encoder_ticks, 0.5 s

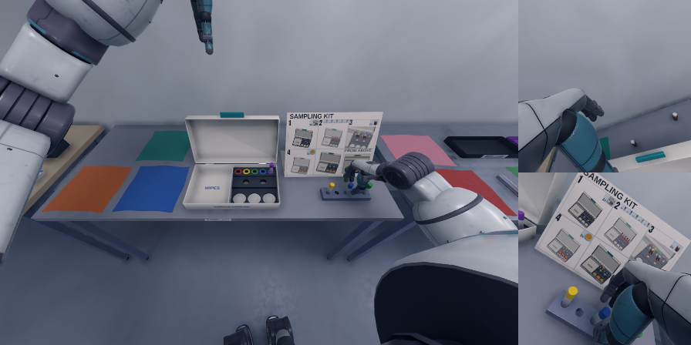R joints -16 48 24 129 37 -72 31, 448 -493 89, -1 1 -100, 97 -24 -1, 44, tips 21 26 153, 30 90 155, 6 90 154. L joints 99 17 -55 86 49 -104 51, 785 -22 530, -1 0 -100, -100 0 1, 119, tips 22 14 152, 30 -130 154, 6 -130 154. Torso joints 548. Base. Head -14 50. Camera 131 -19 672, 62 -15 -77, -24 -97 0
1864,2600,2317,3520,2467,1226,2400,44,21,26,153,30,90,155,6,90,154,3172,2238,1427,3022,2609,859,2631,119,22,14,152,30,-130,154,6,-130,154,548,0,0,2048,1889,2617

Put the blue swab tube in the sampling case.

1864,2598,2313,3515,2465,1231,2398,41,21,29,153,30,88,155,6,88,154,3172,2238,1427,3022,2609,859,2631,119,22,14,152,30,-130,154,6,-130,154,548,0,0,2048,1888,2617
